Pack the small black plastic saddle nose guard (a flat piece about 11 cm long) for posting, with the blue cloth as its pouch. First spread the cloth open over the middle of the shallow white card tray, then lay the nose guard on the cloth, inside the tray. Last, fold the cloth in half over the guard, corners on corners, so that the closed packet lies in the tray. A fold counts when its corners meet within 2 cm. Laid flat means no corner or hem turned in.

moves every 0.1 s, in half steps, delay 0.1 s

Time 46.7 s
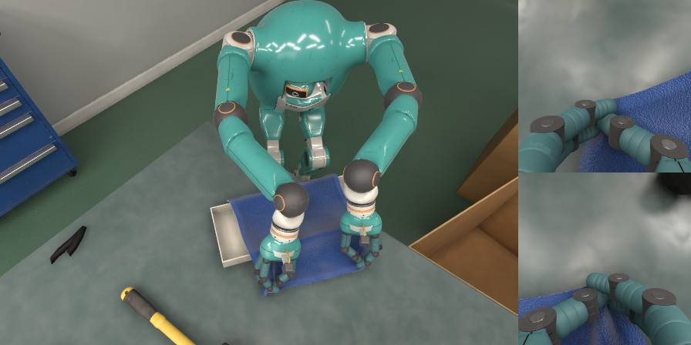C553 R505687308484587453403476489000t500498643i512493642m488510646e479642401 L558685323513589455404522516000t500501644i512502645m488489646e592636412

hold
hold
hold
hold
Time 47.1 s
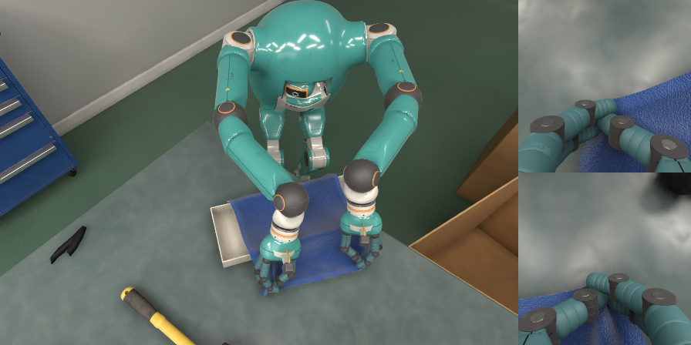C553 R505687308484587453403476489000t500498643i512493642m488510646e479642401 L558685323513589455404522516000t500501644i512502645m488489646e592636412

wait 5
Rt500519487i500493495m500481491 Lt500480486i500515490m500520491
Rt500504496i500507501m500493497 Lt500496495i500500497m500508496
Rt500486501i500520504m500507500 Lt500515501i500483501m500494500
Rt500479502i500526505m500512501 Lt500520502i500483501m500489501
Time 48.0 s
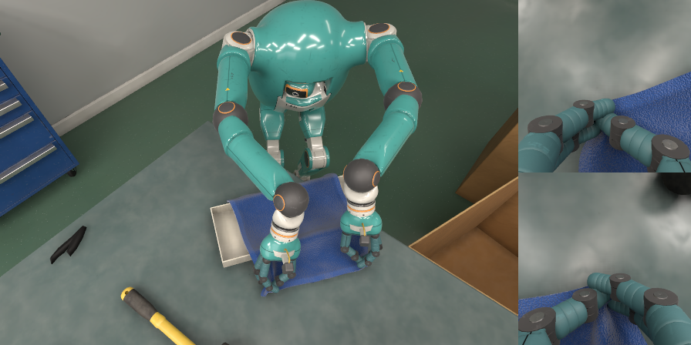C553 R505687308484587453403476489000t500497642i512495641m488510645e479642401 L558685323513589455404522516000t500503642i512498645m488489645e592636412

Rt500476503m500514501 Lt500524503i500482502m500487501
Ri500523505 Lt500515502i500486501m500491501
Rt500493501m500504500 Lt500506500m500497500
hold
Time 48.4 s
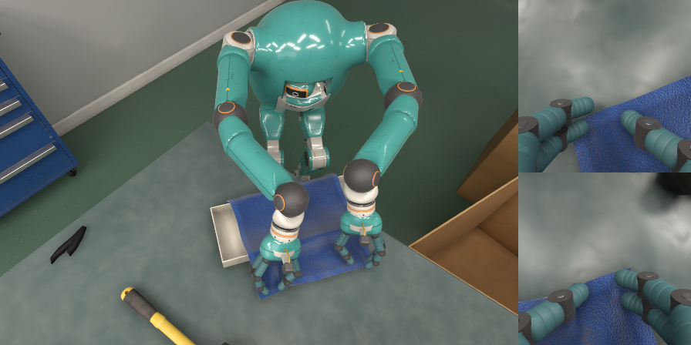C553 R505686308484587453403476489028t500476645i512519646m488523646e479642401 L558685323513589455404522516028t500524646i512481646m488478647e592636412

Lt500499500
Rm500499501
Rt500500501
hold
Rm500499500
R501494502 L498494501
R502478504 L499480503
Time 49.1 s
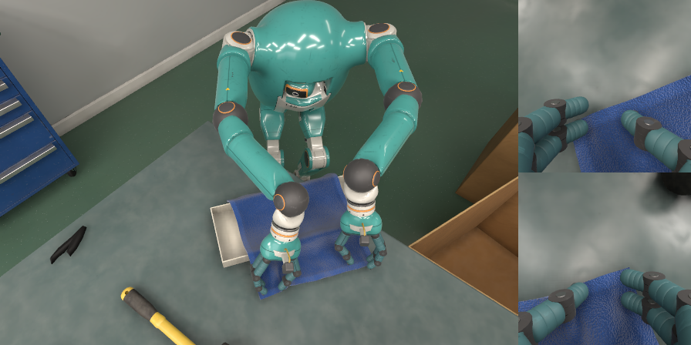C553 R505686308484587453403476489029t500477646i512522646m488522647e479642401 L558685323513589455404522516029t500524645i512478646m488478646e592636412

R495458509 L500466506
R481440516 L505454513
R458436524t500501500 L519450525
R433442532 L537452537
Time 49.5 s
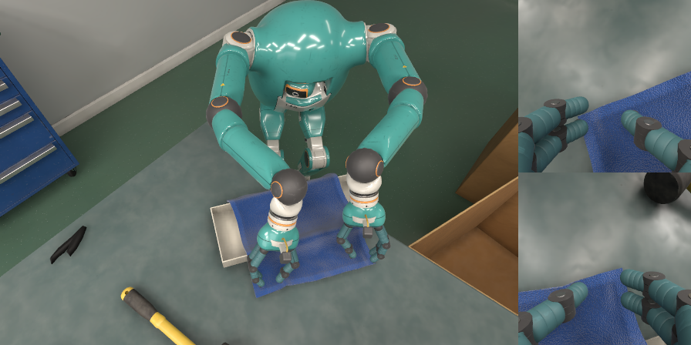C553 R502676311484587453403476489029t500476646i512522646m488522647e475638401 L558677325513588455404522516029t500524645i512478646m488478646e594632412

R417448536 L553458545
R411452536 L559462549
R419458533 L554468547
R435466526 L544476538
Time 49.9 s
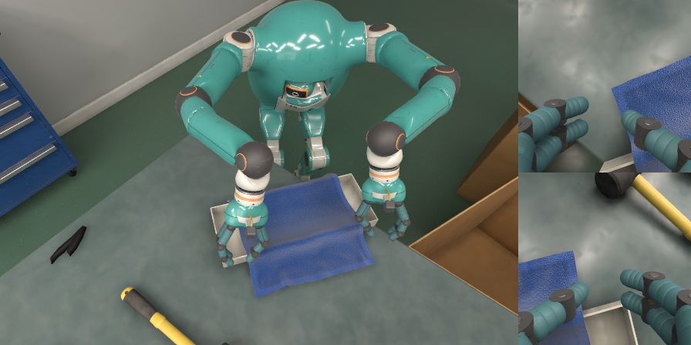C553 R484665318484587453403476490028t500477646i512522646m488522647e456633405 L570668335513588455404522515029t500524645i512478646m488478646e612625415

R459480517 L527486524
R483492505 L512494508
hold
hold
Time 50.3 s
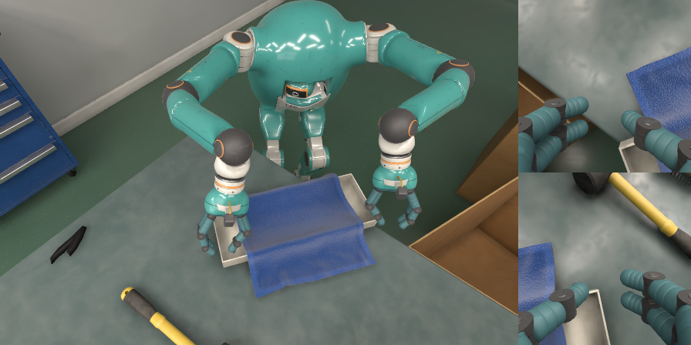C553 R477662321484587453403477489028t500477646i512522646m488522647e447631409 L575665339513588455404522516029t500524645i512478646m488478646e621623418

hold
Rt500497500i500503501m500503500
Rt500485503i500515504m500515503
Rt500466504i500533504m500529503
Rt500457501i500540501m500543501
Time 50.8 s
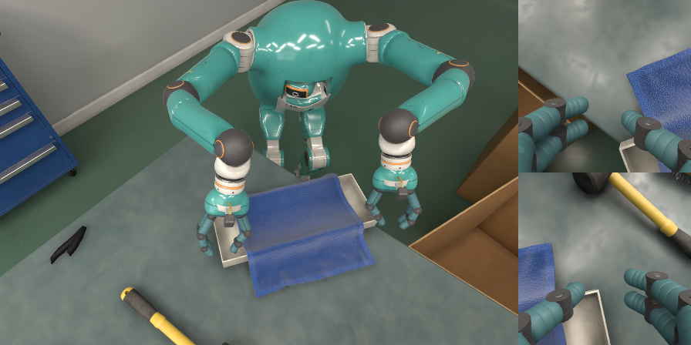C553 R477662321484587453403477489043t500469648i512529649m488529649e447631409 L575665339513589455404522516029t500524645i512478646m488478646e621623418

Rt500464497i500538497m500540497
Ri500525496
Rt500487496
Rt500493498
